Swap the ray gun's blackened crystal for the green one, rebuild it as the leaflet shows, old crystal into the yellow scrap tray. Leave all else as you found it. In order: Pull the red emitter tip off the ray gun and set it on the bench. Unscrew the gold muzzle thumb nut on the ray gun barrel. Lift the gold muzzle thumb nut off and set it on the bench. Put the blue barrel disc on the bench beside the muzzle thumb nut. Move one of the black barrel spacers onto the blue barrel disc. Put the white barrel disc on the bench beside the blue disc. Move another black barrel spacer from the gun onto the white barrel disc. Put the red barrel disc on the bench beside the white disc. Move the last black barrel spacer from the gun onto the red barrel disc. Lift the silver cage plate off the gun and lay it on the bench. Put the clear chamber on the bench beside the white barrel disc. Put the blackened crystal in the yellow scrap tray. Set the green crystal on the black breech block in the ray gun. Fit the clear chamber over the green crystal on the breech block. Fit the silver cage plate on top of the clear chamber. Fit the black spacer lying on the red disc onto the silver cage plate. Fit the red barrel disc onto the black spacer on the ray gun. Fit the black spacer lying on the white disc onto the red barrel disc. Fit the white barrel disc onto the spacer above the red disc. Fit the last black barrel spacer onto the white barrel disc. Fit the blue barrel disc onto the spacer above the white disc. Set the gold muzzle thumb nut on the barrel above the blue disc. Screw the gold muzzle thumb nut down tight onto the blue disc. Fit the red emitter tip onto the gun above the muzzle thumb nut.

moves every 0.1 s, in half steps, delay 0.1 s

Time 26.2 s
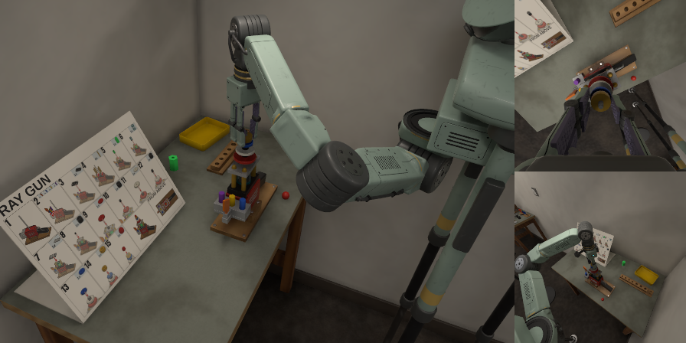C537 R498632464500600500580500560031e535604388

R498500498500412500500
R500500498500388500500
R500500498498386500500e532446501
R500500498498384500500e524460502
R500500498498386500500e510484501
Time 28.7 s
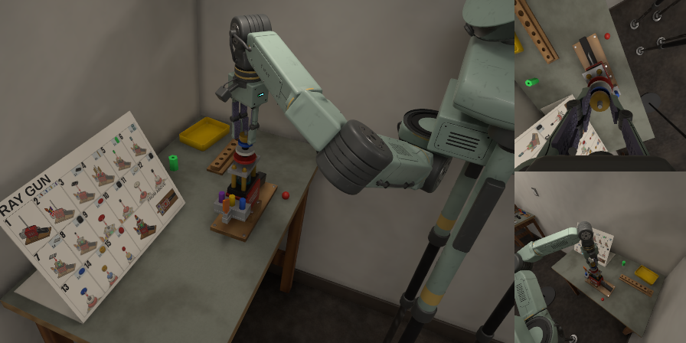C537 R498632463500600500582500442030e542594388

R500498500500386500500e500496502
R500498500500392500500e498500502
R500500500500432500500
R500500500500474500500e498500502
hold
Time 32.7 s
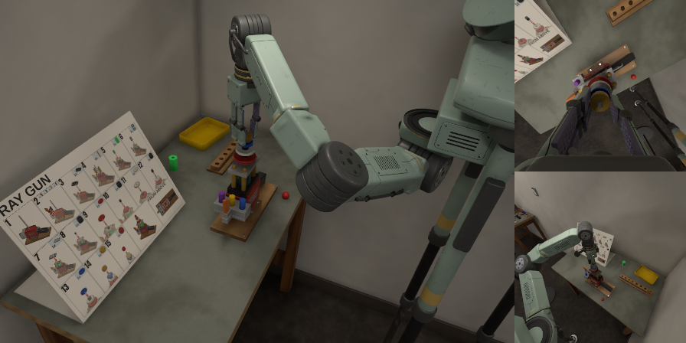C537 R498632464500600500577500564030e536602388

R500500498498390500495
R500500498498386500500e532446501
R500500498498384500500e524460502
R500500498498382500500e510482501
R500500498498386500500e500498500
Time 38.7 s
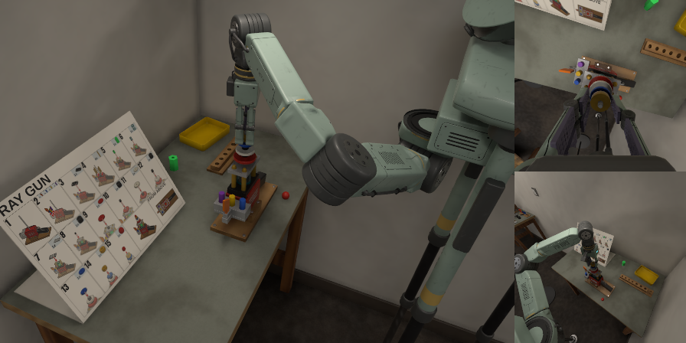C537 R498631464500600500531500595036e537601388

R500500500500606500490e484526503
R500502500500570500500
R500500502500518500500e502494500
R500500500500458500500
R500500500500412500500
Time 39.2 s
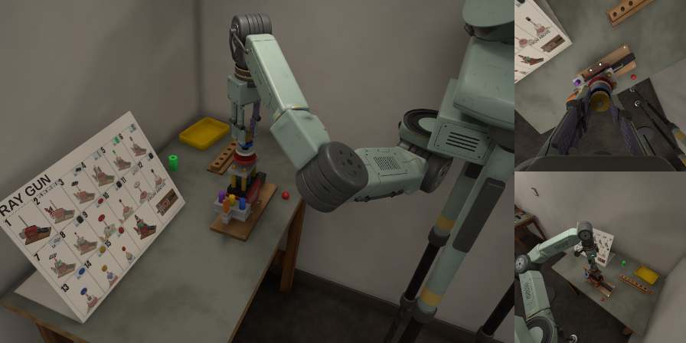C537 R498631464500600500577500564030e536603388

R500500500500390500495e530450499
R500500500500386500500
R500500500500388500500e520466502
R500500500500388500500e506488501
R500500500500388500500e500500500
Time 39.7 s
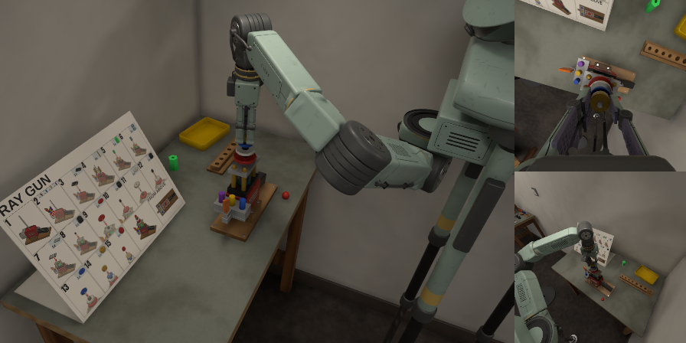C537 R498631464500600500488500599030e542593388

R500500500500386500500e498502500
R500500498500388500500e504494502
R500500498500388500500e500498502
R500500498498388500500e496506500
R502500500500386500500e500498500
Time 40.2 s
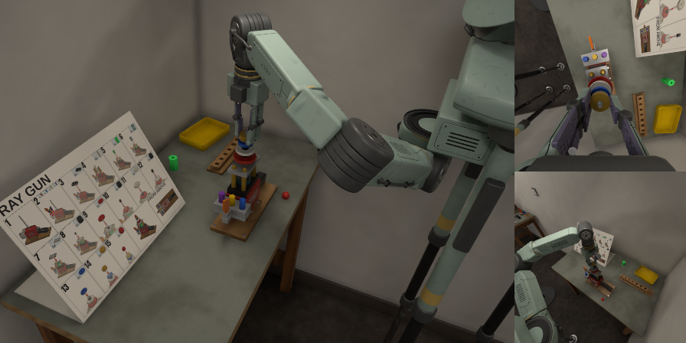C537 R498631464500600500408500539030e542593388

R502500500500386500500e500500500
R502500498500386500500e496506500
R502500498500388500500e500500500
R502500500500386500500e500500500
R502500500498384500500e502494502
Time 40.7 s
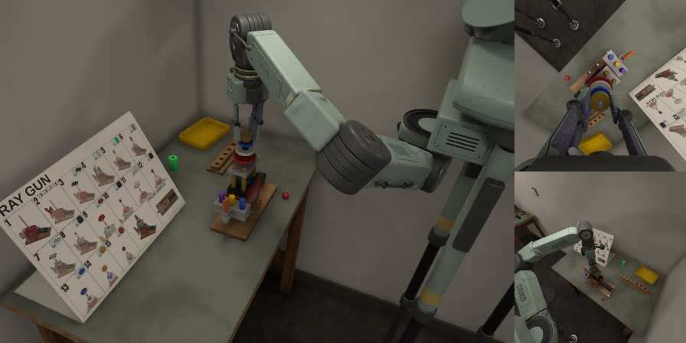C537 R498631464500600500420500440030e542593388

R502500500498386500500e502496502
R502500500500388500500e496506500
R502500500500390500500e500500500
R502500500500386500500e502496500
R502500500500386500500e496506500
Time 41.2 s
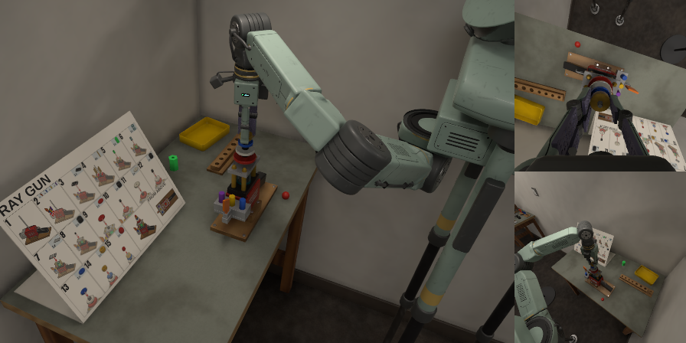C537 R498631464500600500511500401030e542593388

R502500500500386500500e498502500
R502500500500386500500e500498502
R502500500500388500500e500498502
R502500500500388500500e498500502
R500500500500388500500e498502500
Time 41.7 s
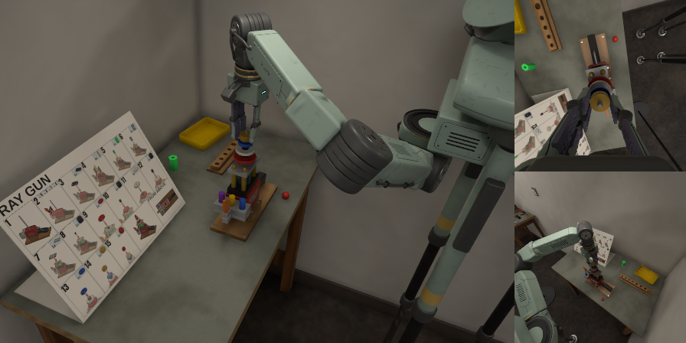C537 R498631464500600500587500451030e542593388

R500500500500396500500e500498502
R500500500500432500500
Re498502500
R500500500500496500500
hold
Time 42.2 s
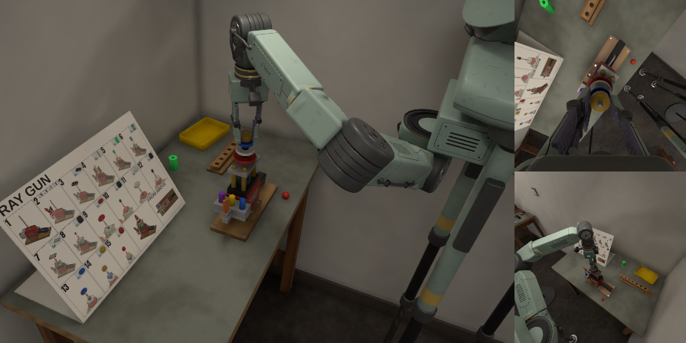C537 R498631464500600500598500520030e542593388

hold
R500500500500502500510
R500500500500510500506
R500500500500548500500
R500500500500588500500
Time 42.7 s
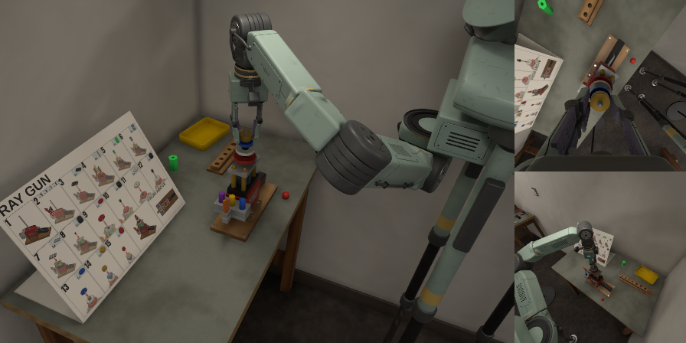C537 R498631464500600500600500505036e541595388

R500500500500608500500
R500500500500612500500e486520503
R500500502500612500500e498500502
R500500500500612500500e498500502
R500500500500614500500e500498500
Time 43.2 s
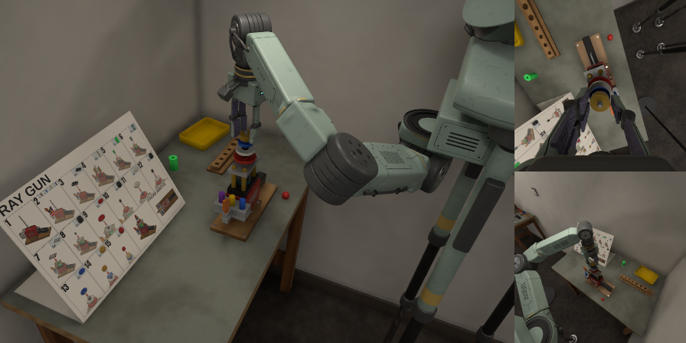C537 R498631464500600500557500418036e537600388

R500500500500612500500e498502500
R500500500500610500500e500500500
R500500500500610500500e502498500
R500500500500614500500e498504500
R500500500500606500488e504494500
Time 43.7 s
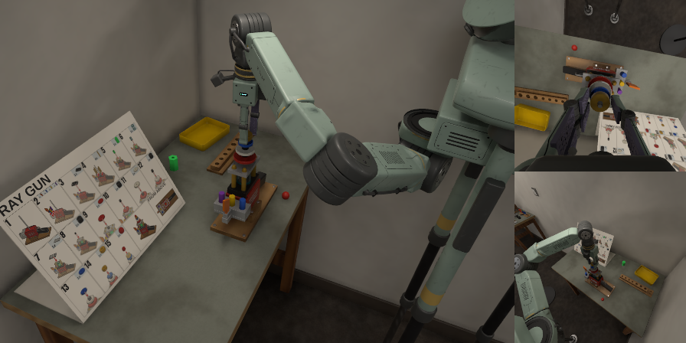C537 R498631464500600500459500409036e537600388

R500500500500568500500
R500500500500520500500e506490499
R500500500500460500500
R500500500500412500500
R500500500500390500493e520470500
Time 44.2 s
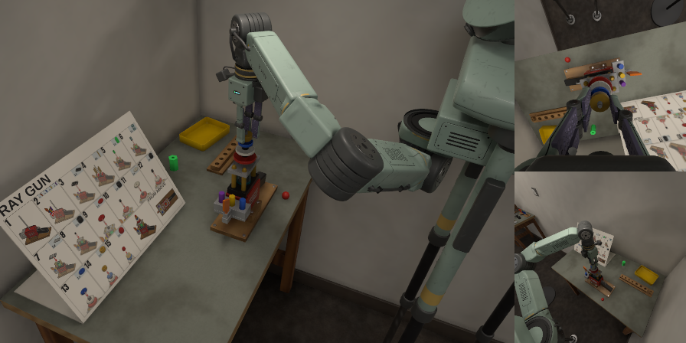C537 R498631464500600500451500413030e539597388

R500500500500386500504e508488501
R500500500500386500500e500500500
R500500500500388500500e498502500
R500500500500386500500e502494502
R500500500500388500500e500498502
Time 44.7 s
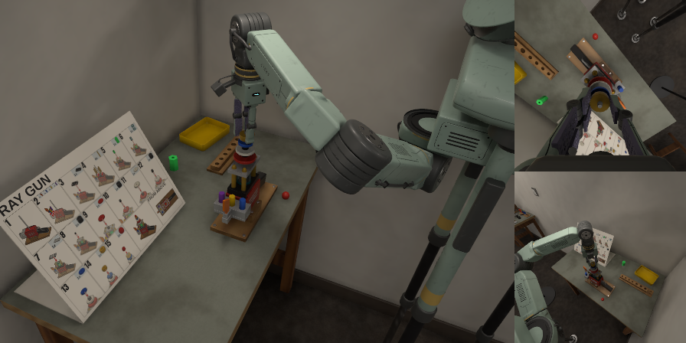C537 R498631464500600500559500419030e542593388

R500500500498386500500e496506500
R500500500498384500500e500498500
R500500500500388500500e500498500
R500500498500396500500e498502500
R500496500500434500500e496504502
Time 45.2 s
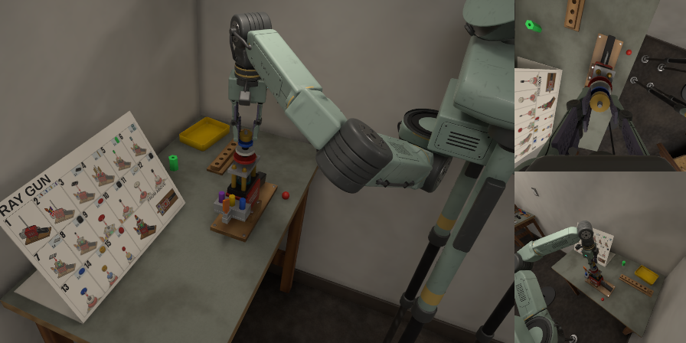C537 R498631464500600500600500509030e542593388

R500494500
hold
R500498500
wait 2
R500492500
R500484500
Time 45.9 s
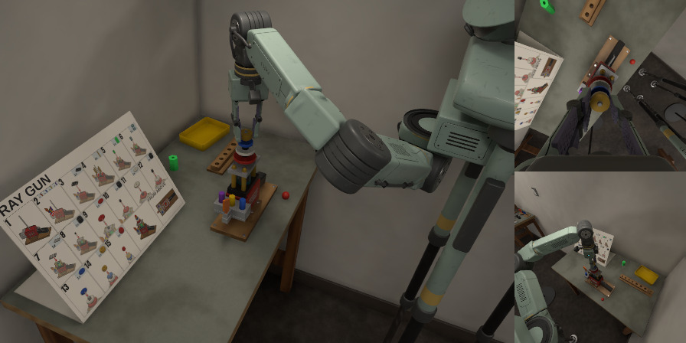C537 R498630464500600500598500520030e541593388

R500472500
R500462498
R495458490500504500500e495498509
R490462479498510500500e490510503
R478480456500528500500e497518488
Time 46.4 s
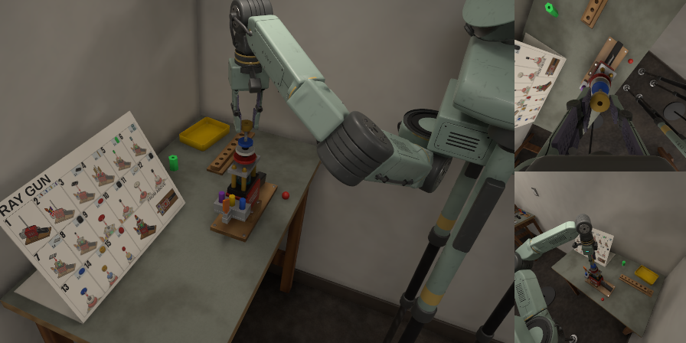C537 R497621462500600500598500518030e541592390

R468494435500548500500e508520475
R458508416500558500500e511528469
R456518412500562500500e521518468
R458534418500562500500e527510469
R463546423498562502500e525516470
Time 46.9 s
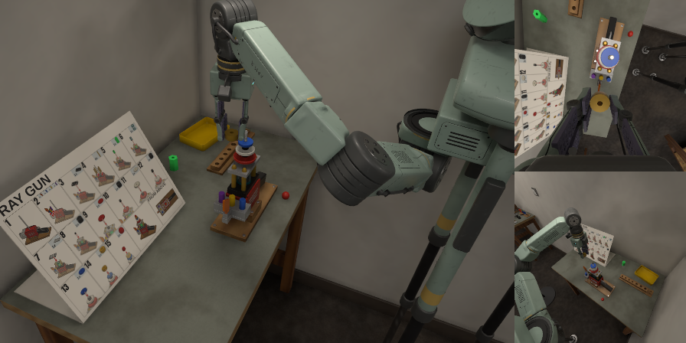C537 R487622443501600501596500472030e545597382

R463560427498564502500e521522470
R465568431500562500500e517526472
R468570435500560500500e514532475
R468572435500560502500e516526476
R466570435500560502500e512528479
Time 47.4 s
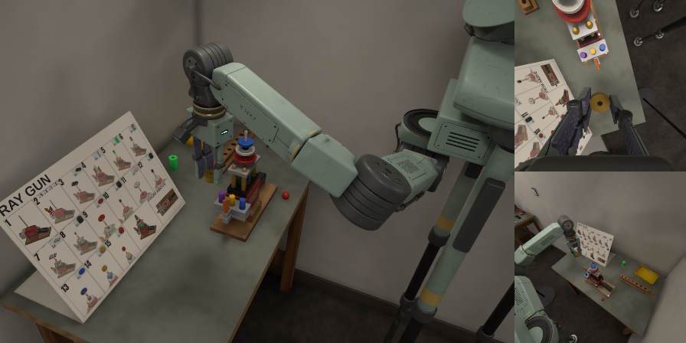C537 R478639424501600500566500425030e550604375

R468570433500560500500
R466572433500562500500
R466574435500564502500e507526487
R470574439500566502500e507520489
R475572446500562502500
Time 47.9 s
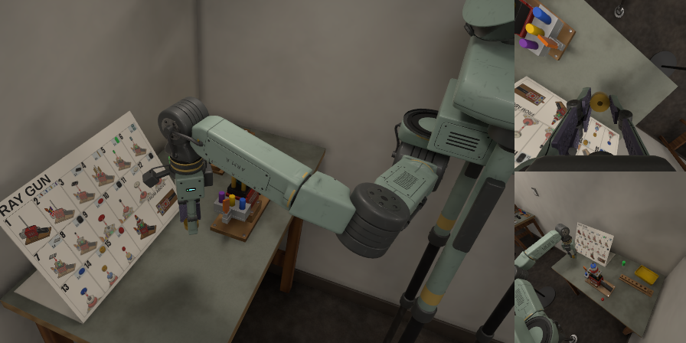C537 R469659406501600500514500401030e550614371

R478578456500550502500
R481586464498538500500
R488590475498524500500
R493594487500512500500
R497584494500506502500
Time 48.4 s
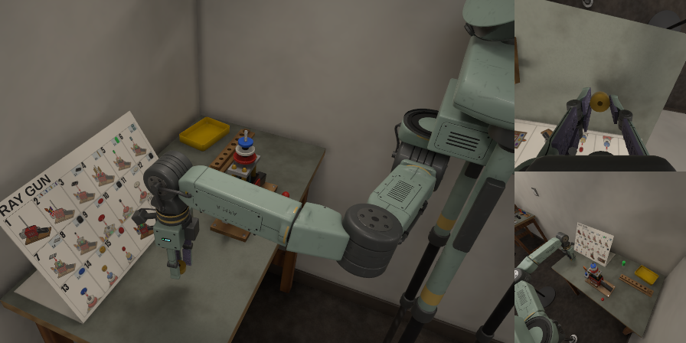C537 R464681397501600500478500402030e550626369

R500560498500504502500
R500534500
R500520500
R500510500
R500508500500500500510
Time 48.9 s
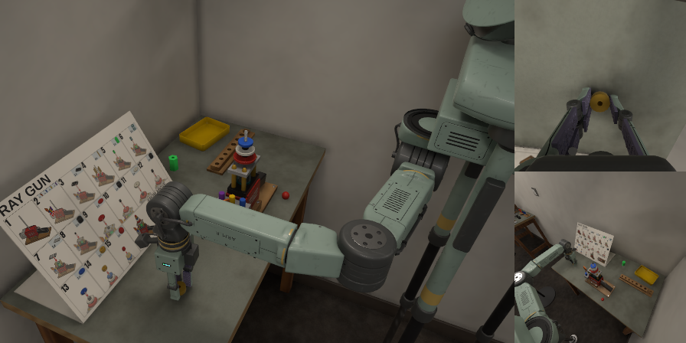C537 R464693396500600500476500403030e550631369

hold
hold
hold
hold
hold
R500484500500502500500
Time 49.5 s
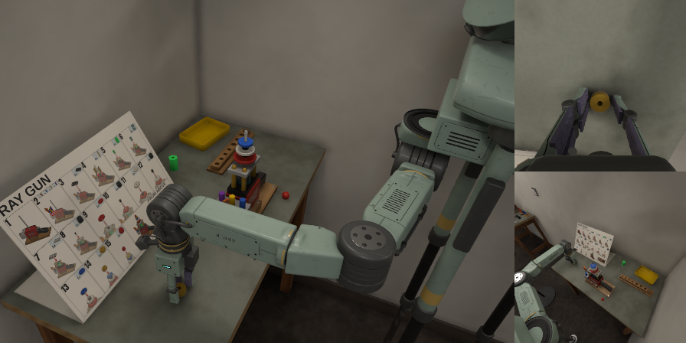C537 R464694396500600500476500403040e550631369

R500462500500506500500
R502432502500508500500
R505412506500510500500
R507402515500514500500
R512404525500518500503
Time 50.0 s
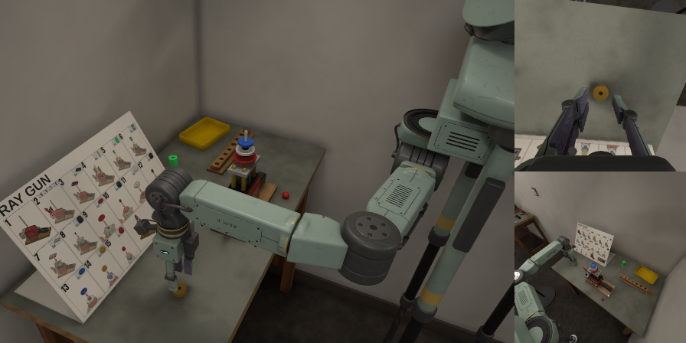C537 R464678397500600500469500405040e550622369

R517412537500534500500
R522422544500550498504
R527426556500558498500
R530428563500558500500
R535426571500560500500
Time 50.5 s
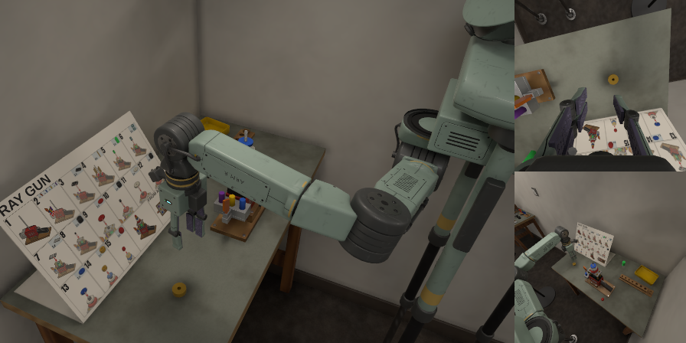C537 R470656409500600500435500424044e551612372

R537426571500560498500
R535430569500558498500
R533430569502558498504
R535428571502560498500
R535430569500558498504
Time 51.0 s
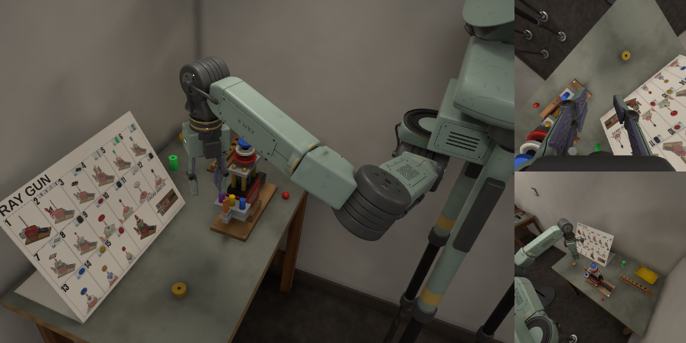C537 R480637428500600500405500470048e548604377

R535436569500558500500
R533448569502556500500
R537462577502548498500
R540476583500536498500e479480532
R542488584500530500500
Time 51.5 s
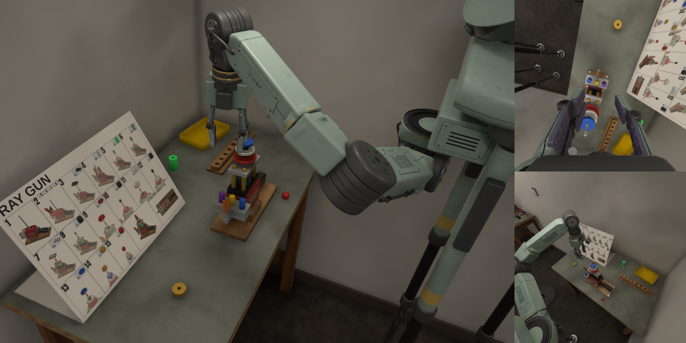C537 R489622447500600500402500519049e542598385

R542500582500528500503
R530522559502520500500
R517540537502512498500
R507552515
R503554506500502500492
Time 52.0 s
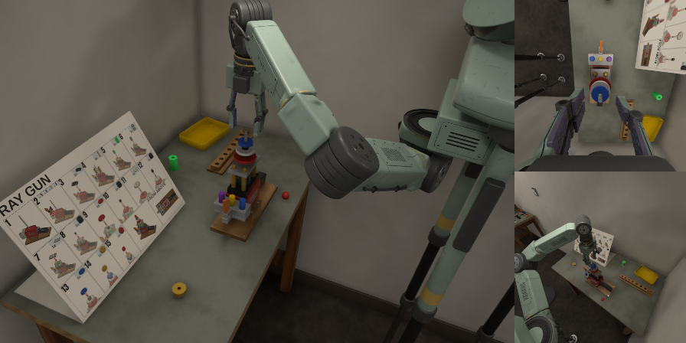C537 R498627463500600500407500537052e537600389

R500540500
R498522498500500500479
hold
R500502500
hold
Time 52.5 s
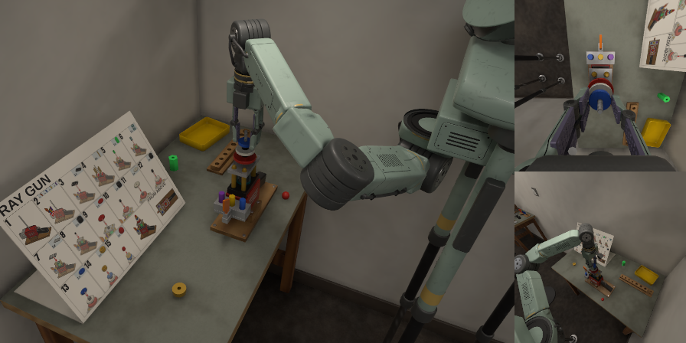C537 R498634464500600499407500538036e536602388

hold
hold
R500488500
R500472500
R500452500
R500438498
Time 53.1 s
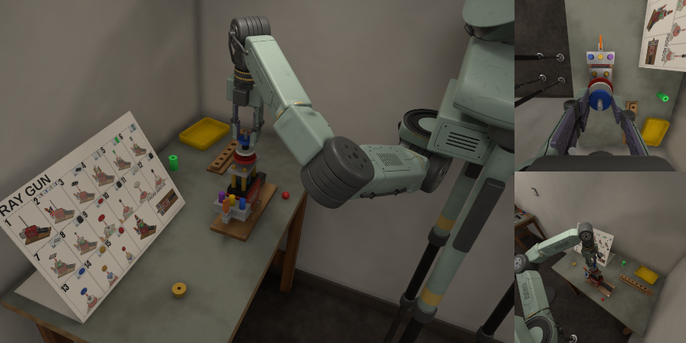C537 R498630464500600500407500537036e537600389

R497442488
R494458474
R485478447e524494478
R479496424e545488462
R476510410e548498455
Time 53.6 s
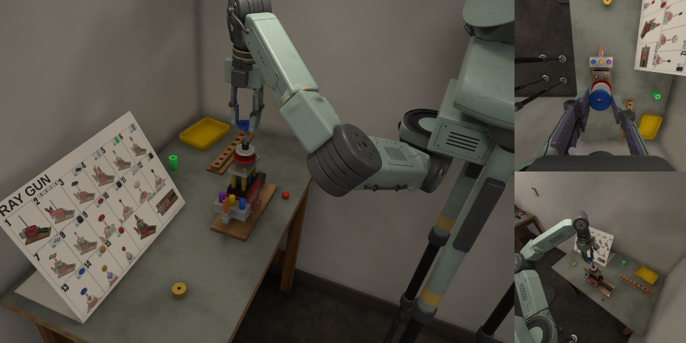C537 R495619455500600500407500538036e542595386

R475524406e540518454
R476544412e542520454
R478560420e542516458
R481570427500500500500e534528461
R484578433e527542463
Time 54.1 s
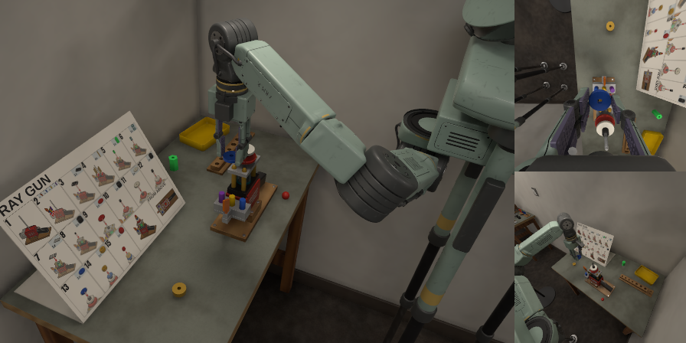C537 R489630432500600500407500537036e553601374

R484580437e529530469
R482578437e534516475
R482578433e528524475
R482580433e520538476
R484582437
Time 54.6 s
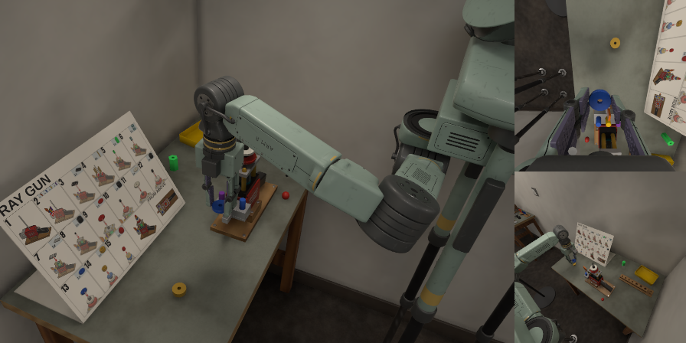C537 R485649416500600500407500538036e559607368

R485584443
R487590451
R490594463
R494600474
R497598486
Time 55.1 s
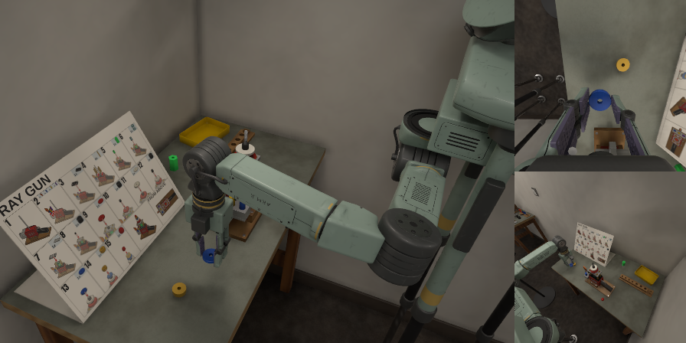C537 R481676401501600500407500537036e562622363

R499584494
R500560498
R500536500
R500518500
R500510500
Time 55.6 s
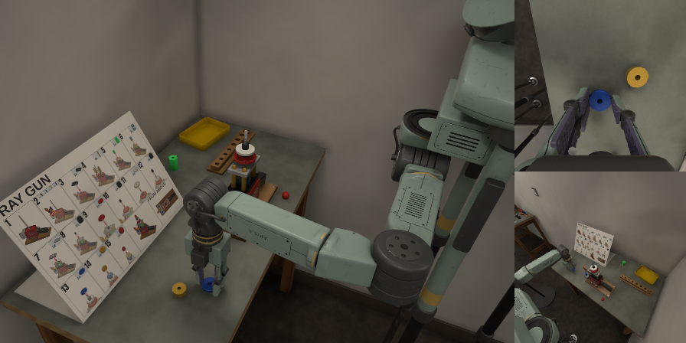C537 R480693400500600500407500538036e562630362

R500508500500500500512
hold
hold
hold
hold
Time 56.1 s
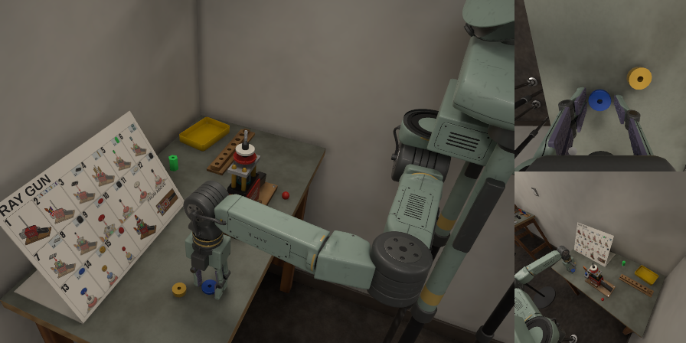C537 R481694400500600500407500538048e562630362

hold
R500482500
R500462500
R500432502
R501408506500500500497
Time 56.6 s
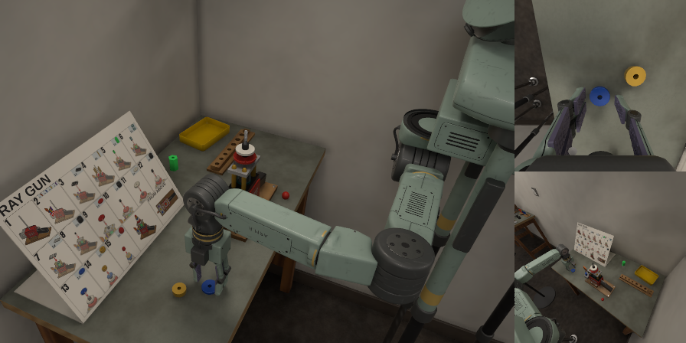C537 R481689400500600500407500538048e562628362

R503392516
R509392527500500500495
R512402541
R513406555
R516412565
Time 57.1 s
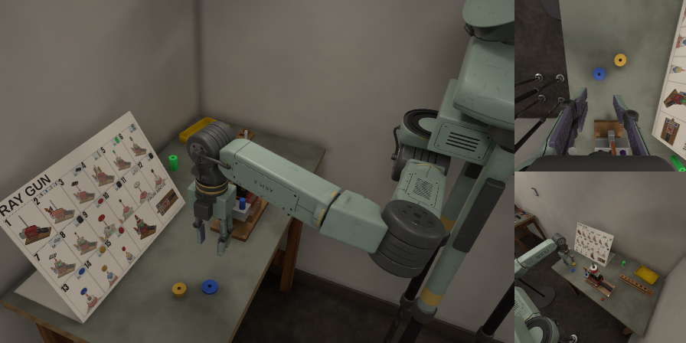C537 R483659409499600500407499538043e561612366

R518418567500500498496
R518418569
R519418571
R519420571
R519420571502500500497e473466533
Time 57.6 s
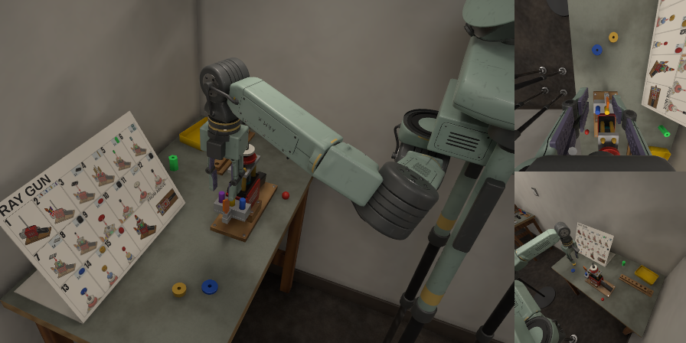C537 R488637428500600499407500538039e556599373

R519424577e461482536
R522434584e452490541
R525456592e456486544
R527474600500498500496e462478546
R525494592e468478543
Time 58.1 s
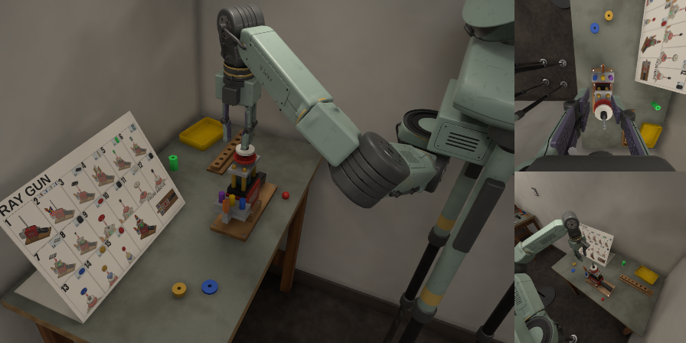C537 R494622451500600500407500537033e546594384

R522510580
R513536551
R507558528
R503566510
R500562502502502500492
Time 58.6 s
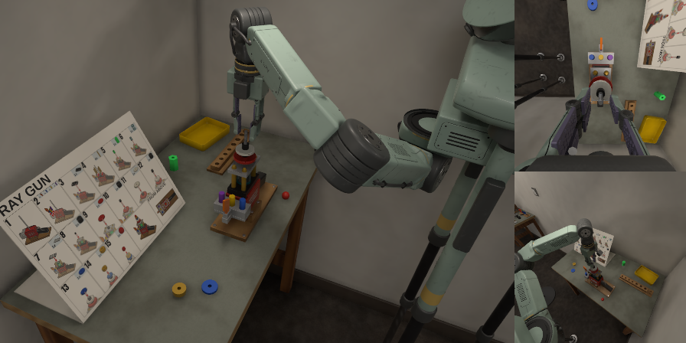C537 R498632464500600500407500537032e540595388

R500540498
R500520498500500500500
R500508500
hold
hold
